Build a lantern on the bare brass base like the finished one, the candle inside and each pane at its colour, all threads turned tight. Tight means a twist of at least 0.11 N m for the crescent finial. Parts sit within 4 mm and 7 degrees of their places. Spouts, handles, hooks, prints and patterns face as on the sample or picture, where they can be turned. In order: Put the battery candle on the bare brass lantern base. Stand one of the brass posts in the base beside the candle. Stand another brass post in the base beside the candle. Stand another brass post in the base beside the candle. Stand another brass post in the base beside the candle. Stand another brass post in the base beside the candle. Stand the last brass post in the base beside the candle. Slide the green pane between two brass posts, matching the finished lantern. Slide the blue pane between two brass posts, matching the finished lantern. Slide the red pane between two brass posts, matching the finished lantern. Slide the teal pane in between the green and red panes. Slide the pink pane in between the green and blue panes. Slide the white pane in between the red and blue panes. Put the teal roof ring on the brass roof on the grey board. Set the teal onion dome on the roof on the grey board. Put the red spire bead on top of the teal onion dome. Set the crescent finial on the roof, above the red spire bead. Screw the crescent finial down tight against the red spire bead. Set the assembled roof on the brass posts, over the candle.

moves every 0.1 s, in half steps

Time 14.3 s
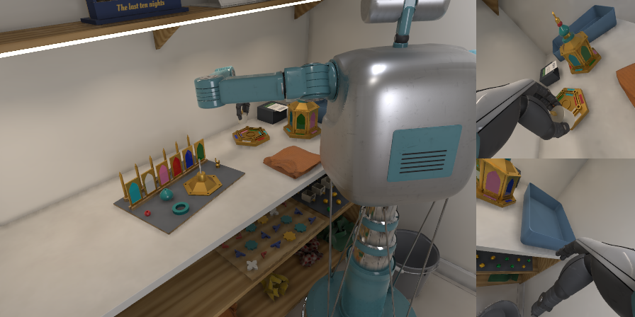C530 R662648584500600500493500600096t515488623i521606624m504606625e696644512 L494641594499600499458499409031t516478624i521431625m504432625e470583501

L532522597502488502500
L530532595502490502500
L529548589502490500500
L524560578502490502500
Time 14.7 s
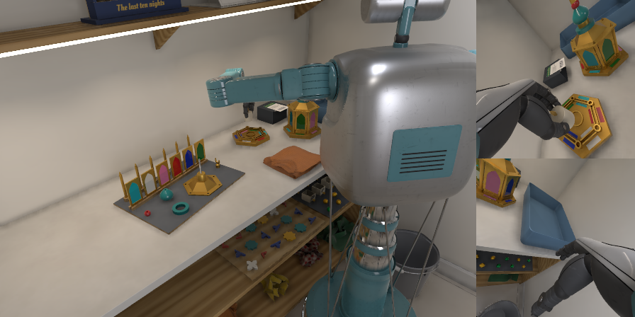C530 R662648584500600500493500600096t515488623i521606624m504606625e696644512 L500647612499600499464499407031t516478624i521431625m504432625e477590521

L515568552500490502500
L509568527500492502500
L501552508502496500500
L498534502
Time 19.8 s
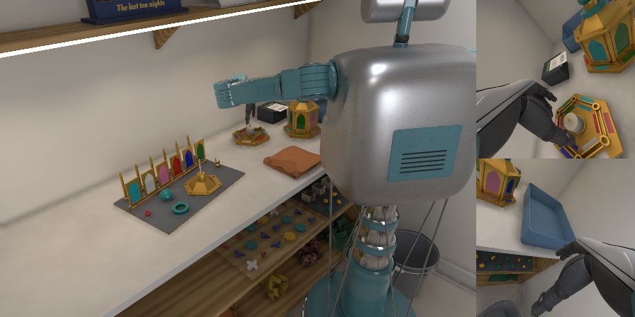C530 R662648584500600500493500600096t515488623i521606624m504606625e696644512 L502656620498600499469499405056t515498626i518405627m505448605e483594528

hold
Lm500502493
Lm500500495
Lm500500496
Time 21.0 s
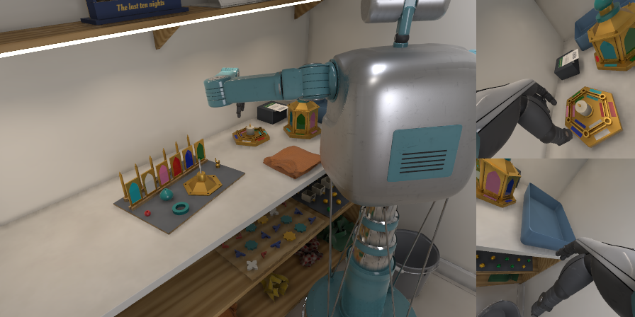C530 R662648584500600500493500600096t515488623i521606624m504606625e696644512 L489644611499600501481501402035t515487624i515418626m506457575e476589518

L419468439502482498500t500489500i500511500
L417472439502482498500t500491500i500512500
L415476438500482500500t500492500i500512500
L413482438500482500500t500492500i500506500
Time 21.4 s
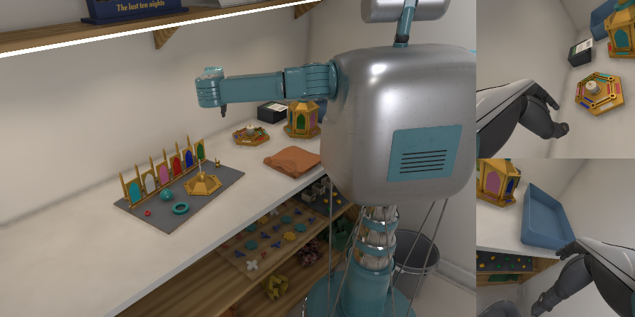C530 R662648584500600500493500600096t515488623i521606624m504606625e696644512 L471639597499600502495502400017t515476624i515432626m506457575e471583503

L414486436502482500500t500497500i500506500
L414488436502482498500t500497500
L414492436502482498500t500499500
L411496438502482500500t501494499i501507499m500500498
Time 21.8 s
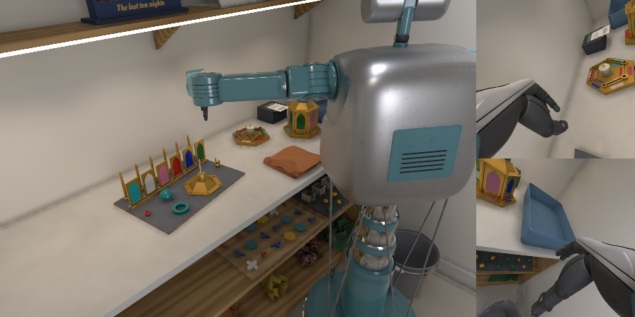C530 R662648584500600500493500600096t515488623i521606624m504606625e696644512 L452636583499600504508504400012t515473624i515436626m506457575e469577490

L413504438502482500500t500499500i500502500m500499500
L419510441502484500500t500499500i500499500
L436522453500486500500m500500501
L456532468500490500500
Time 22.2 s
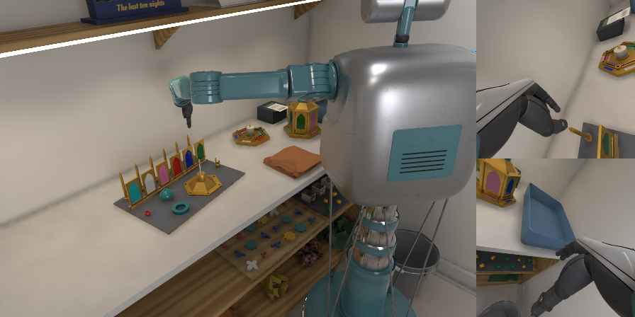C530 R662648584500600500493500600096t515488623i521606624m504606625e696644512 L437640572499600505519505402010t515471624i515436625m506456575e469574483

L478534485500494500500
L493526495
L500514500
hold
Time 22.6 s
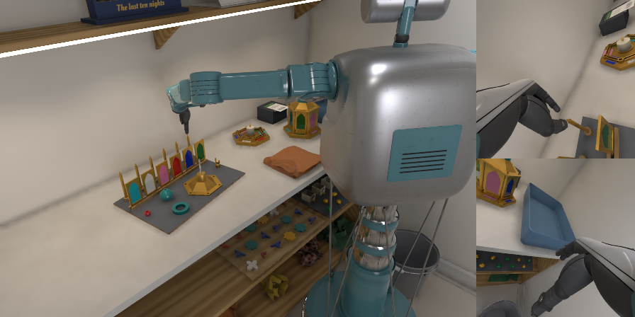C530 R662648584500600500493500600096t515488623i521606624m504606625e696644512 L435644571499600505521505402010t515471624i515436625m506457575e469575484

hold
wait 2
L502512498
L503526496
L500542498
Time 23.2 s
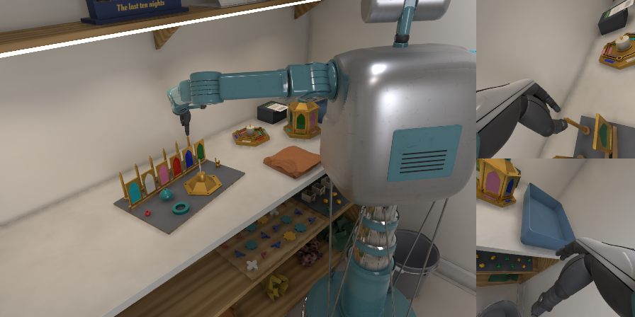C530 R662648584500600500493500600096t515488623i521606624m504606625e696644512 L435647571499600505521505402010t515471624i515436625m506457575e469575484

L500548500
L500540500
L500528498
L500514498
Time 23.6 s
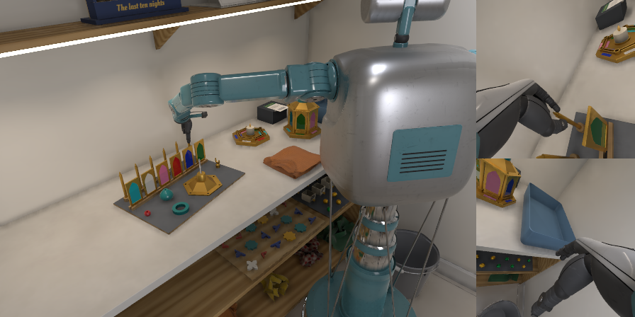C530 R662648584500600500493500600096t515488623i521606624m504606625e696644512 L435655570499600505521505402010t515471624i515436625m506457575e469578487

hold
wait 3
L498500502
hold
hold
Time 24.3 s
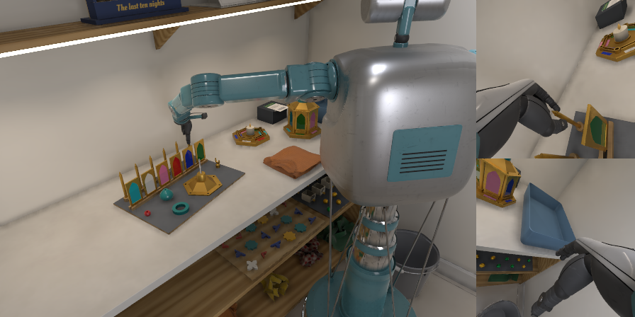C530 R662648584500600500493500600096t515488623i521606624m504606625e696644512 L435656571499600505521505402010t515471624i515436625m506457575e469578487

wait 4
Lt500495500i500505500
hold
Lt500495500i500505500
Lt500495500i501506500
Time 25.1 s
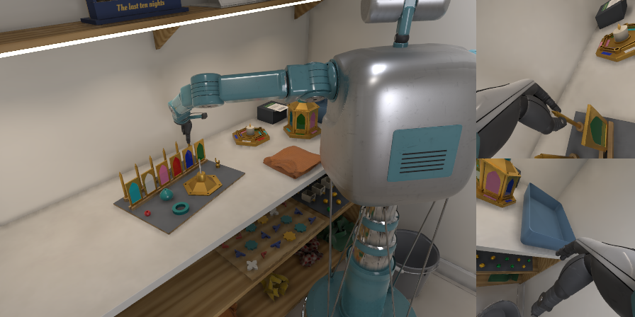C530 R662648584500600500493500600096t515488623i521606624m504606625e696644512 L435656571499600505521505402003t515466624i516441626m506457575e469578487

Lt500496500i501505500
Lt500496500i501506500
Lt500498499i500503499m500500499
Lt501494497i501507497m500500498
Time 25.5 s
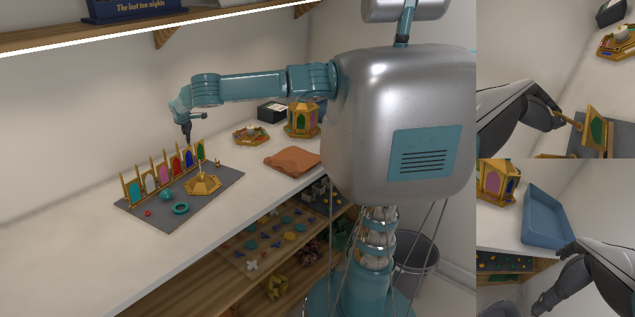C530 R662648584500600500493500600096t515488623i521606624m504606625e696644512 L435656571499600505521505402000t515465625i516444626m506457574e469578487

Lt501489496i501510495m500500497
Li502510496m500500497
L500500500m500500497
Lm500500497
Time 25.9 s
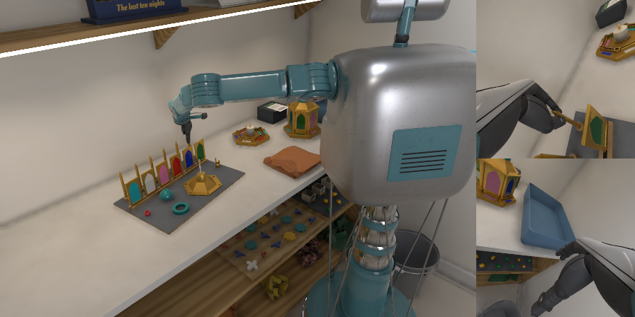C530 R662648584500600500493500600096t515488623i521606624m504606625e696644512 L435656571499600505521505402000t515464624i516444625m506457571e469578487

Lm500500497
Lm500500497
hold
L500498500t502490497m500500497
L500496500
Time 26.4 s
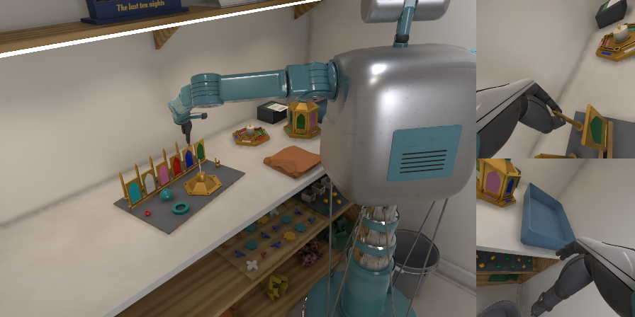C530 R662648584500600500493500600096t515488623i521606624m504606625e696644512 L435656571499600505521505402000t515464624i517444625m507456567e469578488

L500490500
L500482500m500500497
L500472500
L500458500
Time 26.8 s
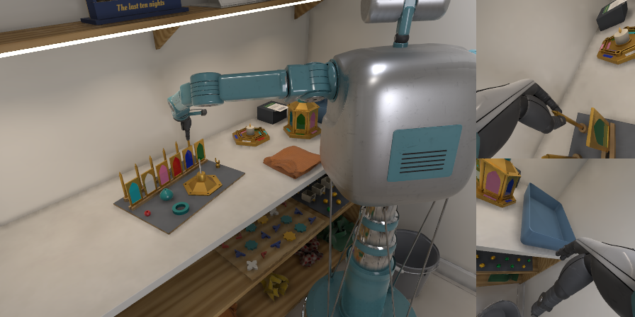C530 R662648584500600500493500600096t515488623i521606624m504606625e696644512 L435651571499600505521505402000t515464624i517444625m507456564e469577486

L503444504500502500500m500499499
L511434508
L524430517500504500500
L537430529500506500500
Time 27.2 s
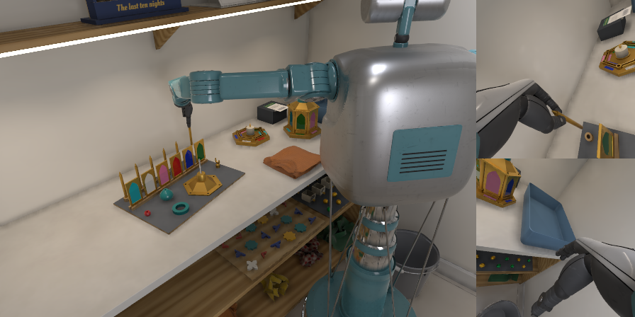C530 R662648584500600500493500600096t515488623i521606624m504606625e696644512 L438639573499600505519505402000t515464624i517444625m507455563e469574483

L551436539498508498500
L564446549500510498500
L573460556500510500500
L581472561500510500500
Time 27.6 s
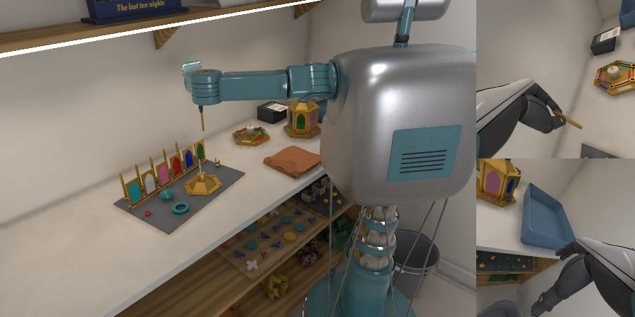C530 R662648584500600500493500600096t515488623i521606624m504606625e696644512 L453626584499600505512505401000t515464624i517444625m507455563e469575487

L582478563500508500500
L584486564500508500500
L584492564500510500500e502514559
L584496566502510498500e508512560
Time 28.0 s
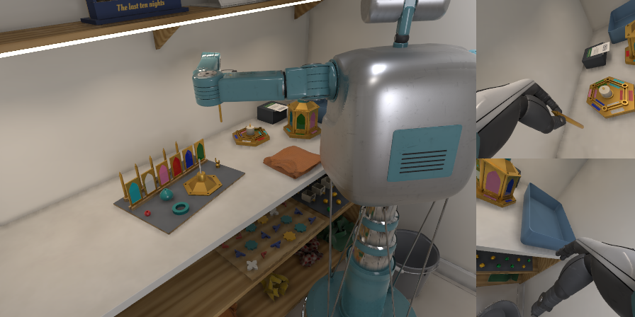C530 R662648584500600500493500600096t515488623i521606624m504606625e696644512 L471624598500600505505505400000t515464624i517444625m507455563e470579498

L584498566502510498500e512516564
L585510562500510500500
L584510564500510500500
L584514564500510500500
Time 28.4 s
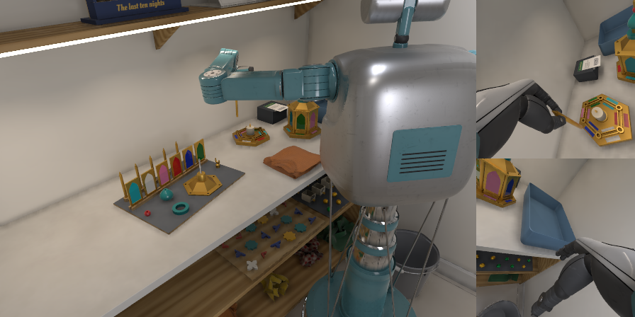C530 R662648584500600500493500600096t515488623i521606624m504606625e696645512 L490625612501600505498505400000t515464624i517444625m507455563e473583513

L581522561500510500500
L579532559502508500500
L573540556502508500500
L564548549500510500500
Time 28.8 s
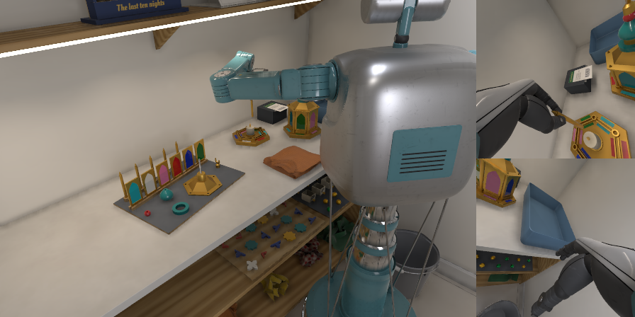C530 R662648584500600500493500600096t515488623i521606624m504606625e696644512 L506633625501600505491505401000t515464624i517444625m507455563e481588528

L551554539500508500500
L537554527502506500500t503490497i501509497
L524548517502504500500
L513538510
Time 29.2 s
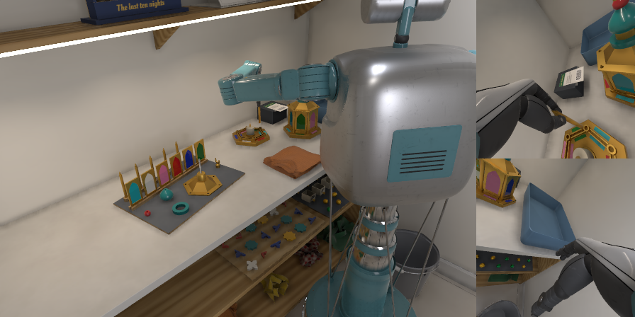C530 R662648584500600500493500600096t515488623i521606624m504606625e696644512 L513643630501600505487505401000t516464624i516444625m507455563e487593535

L505526505500502500500
L502514502
L500506500
hold
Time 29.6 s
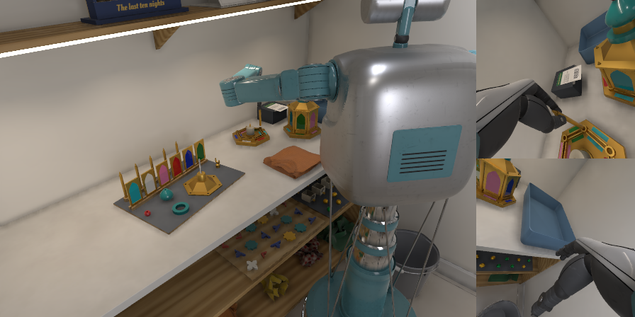C530 R662648584500600500493500600096t515488623i521606624m504606625e696644512 L514647631501600505486505401000t517464624i516444625m507455563e488595535

hold
hold
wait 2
L500502500
L500504500
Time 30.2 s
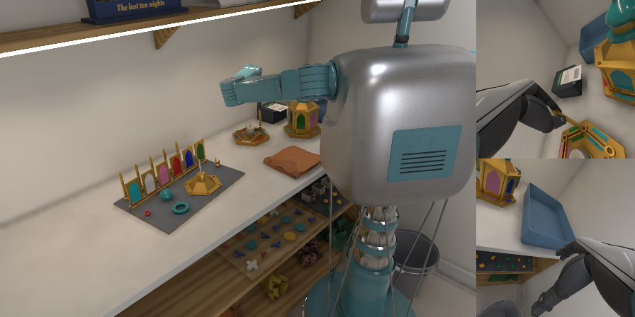C530 R662648584500600500493500600096t515488623i521606624m504606625e696644512 L514647631501600505486505401000t517464624i516444625m507455563e488595535

L500506500
L500504500
L500504500
L500506500t500490497
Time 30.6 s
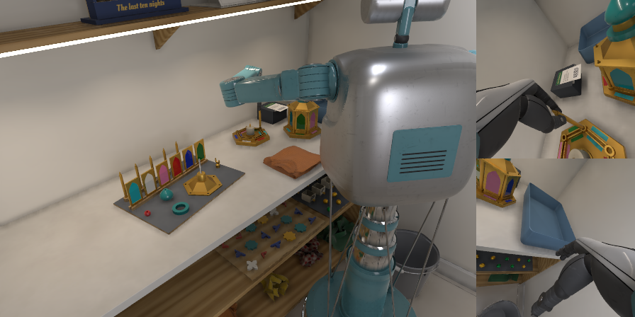C530 R662648584500600500493500600096t515488623i521606624m504606625e696644512 L514648631501600505486505401000t517464624i516444625m507455563e488596535

L500506498
L500504498
L500504500
L500506500
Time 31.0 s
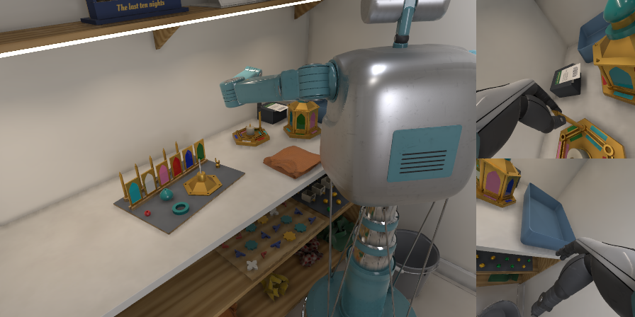C530 R662648584500600500493500600096t515488623i521606624m504606625e696644512 L514649630501600505486505401000t516464624i516444625m507455563e488596535

L500506500
L500504500
L500504500
hold
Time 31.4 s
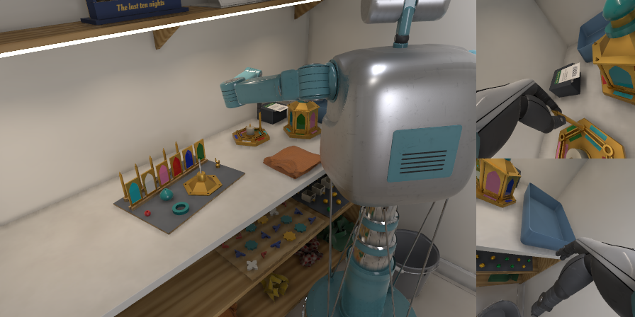C530 R662648584500600500493500600096t515488623i521606624m504606625e696644512 L514650631501600505486505401000t516464624i516444625m507455563e488597535

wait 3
Lt501488496i502513495
Lt501487496
L500506500i503514495
L500512500t502486495
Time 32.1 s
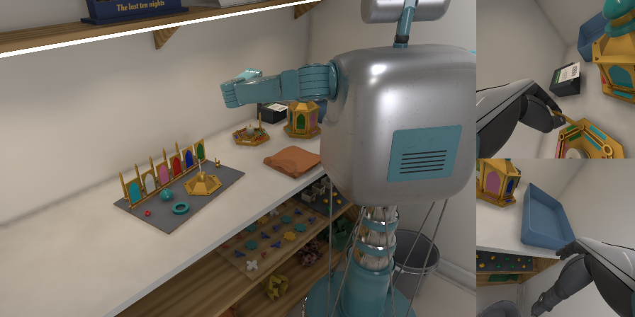C530 R662648584500600500493500600096t515488623i521606624m504606625e696644512 L514651630501600505486505401000t515463624i517444625m507455563e488597535

L500516500
L500518500
L500520500
L498520500
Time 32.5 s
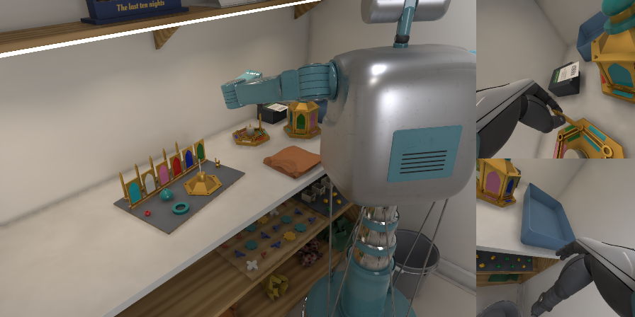C530 R662648584500600500493500600096t515488623i521606624m504606625e696644512 L514652631501600506486506401000t515463624i518444626m507455563e489598535

L498518498
hold
L498506498
L498500500
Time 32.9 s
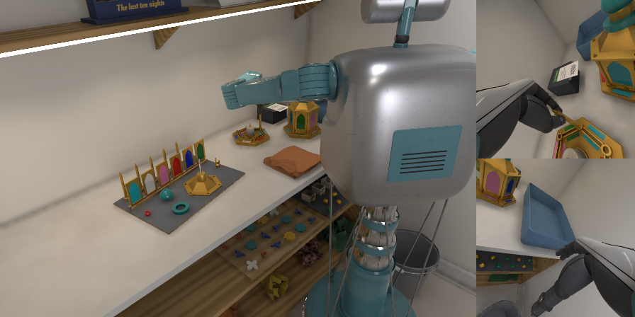C530 R662648584500600500493500600096t515488623i521606624m504606625e696645512 L514653631501600505486505401000t515463624i518444626m507455563e489598535

L498498500
hold
hold
L500500500t503487496
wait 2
Lt501493498i500507498
Lt500500499i500499500
Lt500501500
Lt500501500i500498500
Lt500502500i500498500
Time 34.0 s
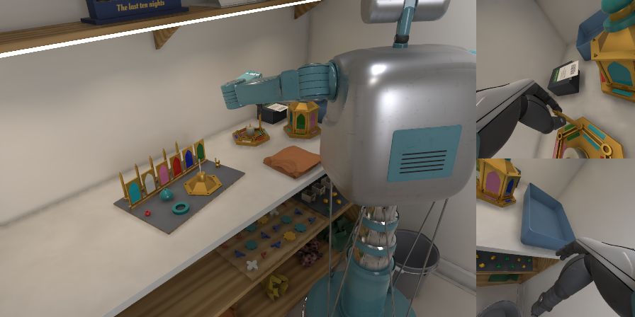C530 R662648584500600500493500600096t515488623i521606624m504606625e696644512 L514653631501600505486505401002t515465624i518441626m507455563e489598535

Lt500502500i500497500
Lt500503500i500497500
Li499497500m500501504
Lm500500506
Lt500501500i498499499m500500506
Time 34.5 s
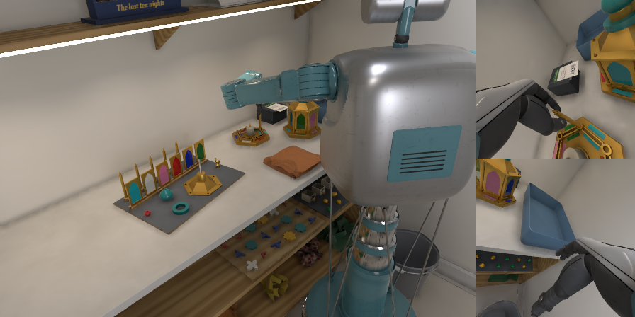C530 R662648584500600500493500600096t515488623i521606624m504606625e696644512 L514653631501600505486505401006t515468624i517438626m507456567e489598535

Lm500500503
Lm500500502
Lt500501500m500500502
hold
Lm500500502
L500494500t500502500i499498500m499500502
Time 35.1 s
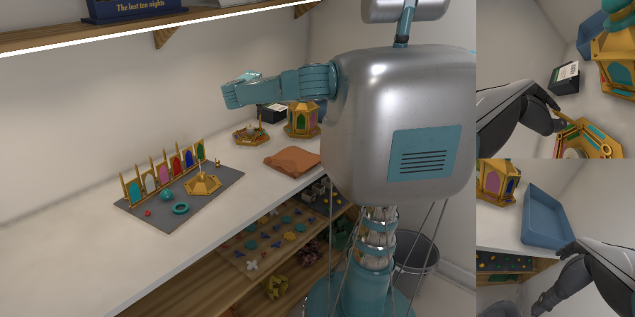C530 R662648584500600500493500600096t515488623i521606624m504606625e696644512 L514653631501600505486505401007t515469624i516437625m507456571e489598535

L500480500m499500502e496484499
L500460500m500500502
L500440500
L493438493500498500500m500500501
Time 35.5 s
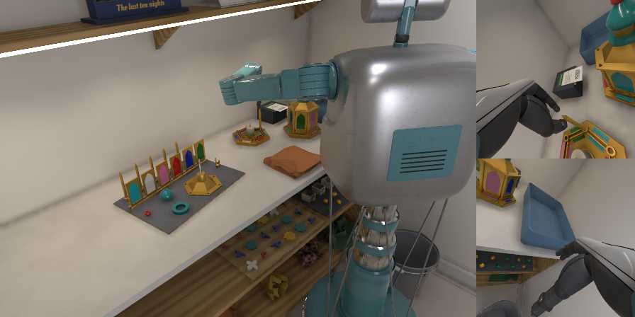C530 R662648584500600500493500600096t515488623i521606624m504606625e696644512 L514645630501600505486505401010t515471624i515436625m506456573e488594535

L478448483500496500500
L458460464500492500500
L436470447500488498500
L422480435498486498500
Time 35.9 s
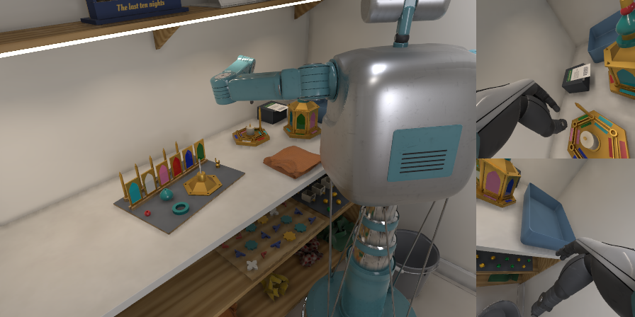C530 R662648584500600500493500600096t515488623i521606624m504606625e696644512 L503635621501600506494506400010t515470624i515435625m506456574e481590527

L418486431498486500500
L416490430500486500500
L416492432500488500500
L416494432500488500500
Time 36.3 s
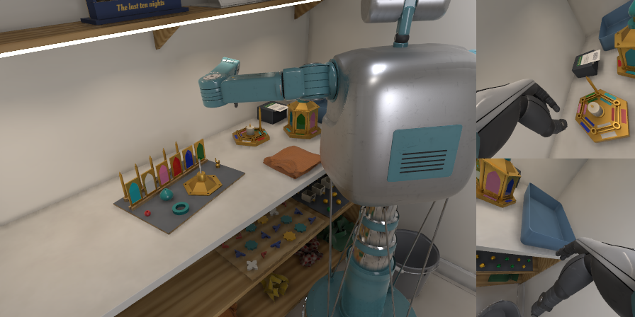C530 R662648584500600500493500600096t515488623i521606624m504606625e696644512 L485633607500600506503506400010t515470624i515435625m506456574e473585510

L416496430498486500500
L418498431498486500500
L418500431500486500500
L416502430500486500500
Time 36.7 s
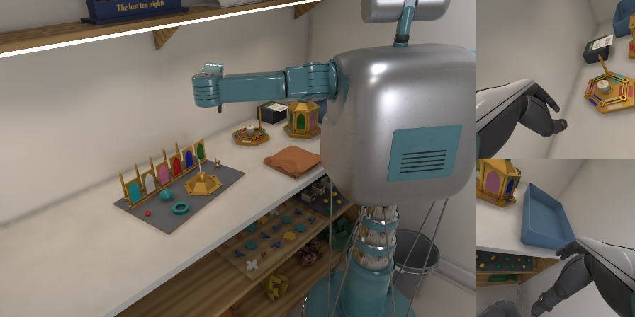C530 R662648584500600500493500600096t515488623i521606624m504606625e696644512 L467632591500600506514506401010t515470624i515435625m506456574e469579495

L416502430500486500500
L416504432500486500500
L416506432498486500500
L416508432498486500500e504486458
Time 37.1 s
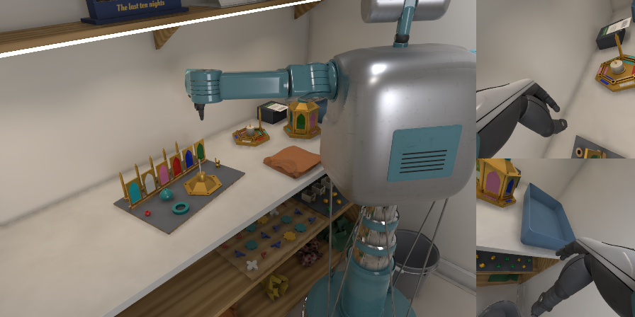C530 R662648584500600500493500600096t515488623i521606624m504606625e696644512 L448633576499600505524505403010t515470624i515435625m506456574e470573483

L416510430500486500500
L418512433500486500500
L420518433500488502500
L431526442500488502500
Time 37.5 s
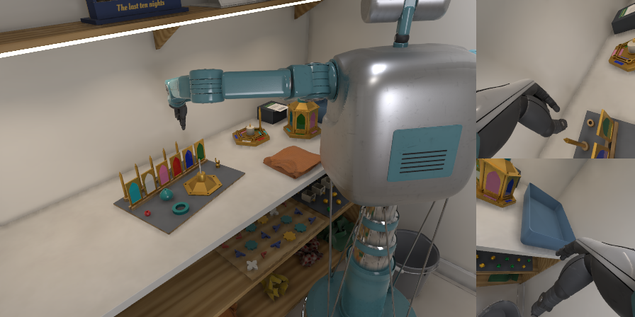C530 R662648584500600500493500600096t515488623i521606624m504606625e696644512 L433636564499600505532505406010t515470624i515435625m506456574e471571476

L445532456500490500500
L467534473500494500500
L487530488
L498520498498498500500
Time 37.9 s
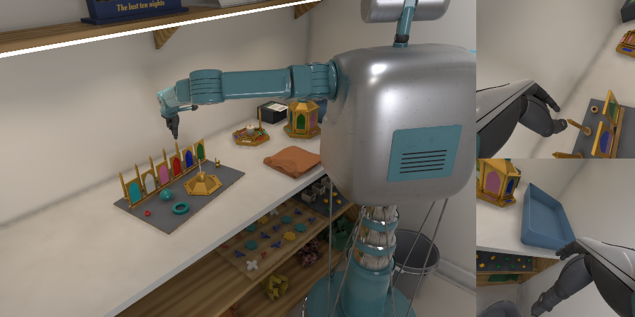C530 R662648584500600500493500600096t515488623i521606624m504606625e696644512 L425643557498600505537506407010t515470624i515435625m506456574e471572475

hold
L500502500
hold
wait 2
L500514500
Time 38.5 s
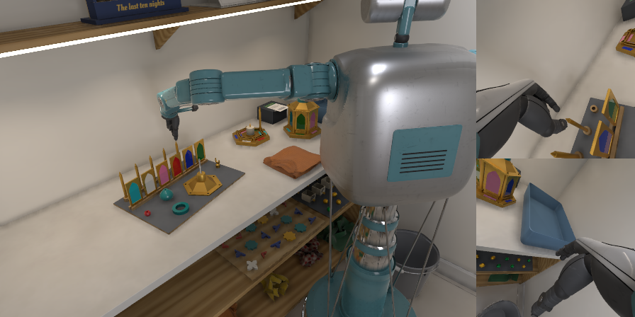C530 R662648584500600500493500600096t515488623i521606624m504606625e696644512 L425644557499600505538505408010t515470624i515435625m506456574e470572476

L500528500500500502500
L500540500
L500546500
L500542500
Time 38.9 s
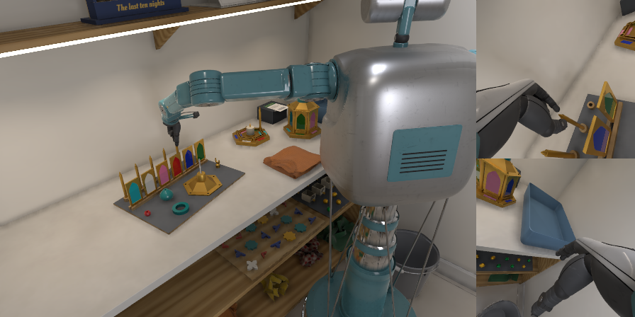C530 R662648584500600500493500600096t515488623i521606624m504606625e696644512 L425652557498600504538505408010t515470624i515435625m506456574e470574479

L498530500
L500514500
hold
L500500500
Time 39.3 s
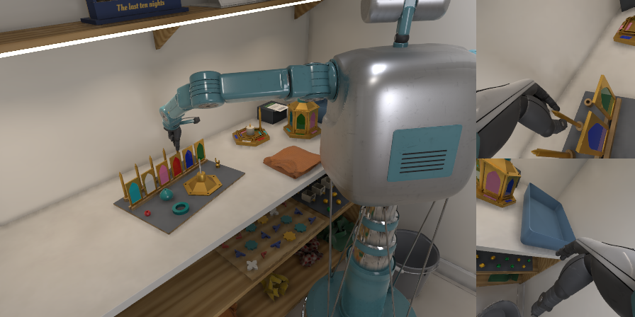C530 R662648584500600500493500600096t515488623i521606624m504606625e696644512 L425656557498600504538505408010t515470624i515435625m506456574e470575480

hold
hold
Lt500496500i500504500
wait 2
Lt500497500i500504500
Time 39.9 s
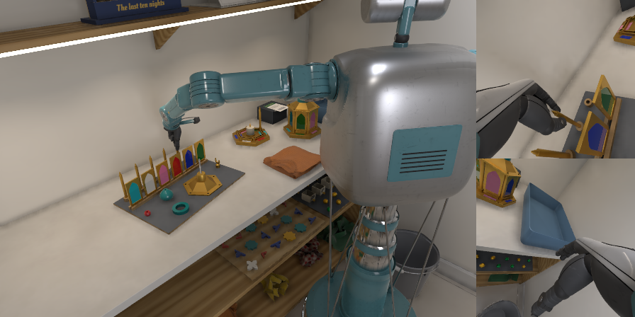C530 R662648584500600500493500600096t515488623i521606624m504606625e696644512 L425656557498600504538505408004t515467624i515439625m506456574e470575480

Lt500497500i500504500
Lt500497500i500504500
Lt500497500i501505500
Lt500501500i500501500
